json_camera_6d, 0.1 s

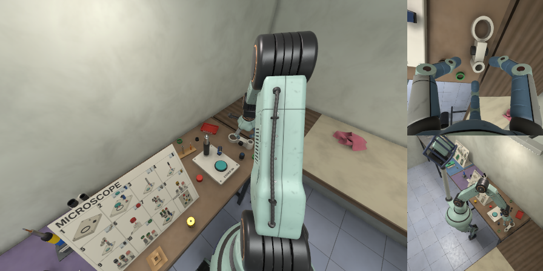R 224 -12 867, 8 51 85, 83 -51 23, 60, tips 0 -38 146, 33 19 146, -33 19 146. Base. Camera 1543, 0 -70 -72
{"arm": {"position": [0.224, -0.012, 0.867], "rotation": [-0.555, -0.688, 0.467, 0.827, -0.514, 0.227], "gripper": 0.060, "thumb": [0.000, -0.038, 0.146], "index": [0.033, 0.019, 0.146], "middle": [-0.033, 0.019, 0.146]}, "base": [0.000, 0.000, 0.000]}

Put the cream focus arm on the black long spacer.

{"arm": {"position": [0.256, -0.011, 0.882], "rotation": [-0.468, -0.684, 0.560, 0.882, -0.396, 0.254], "gripper": 0.060, "thumb": [0.000, -0.037, 0.146], "index": [0.033, 0.019, 0.146], "middle": [-0.032, 0.018, 0.146]}, "base": [0.000, 0.000, 0.000]}
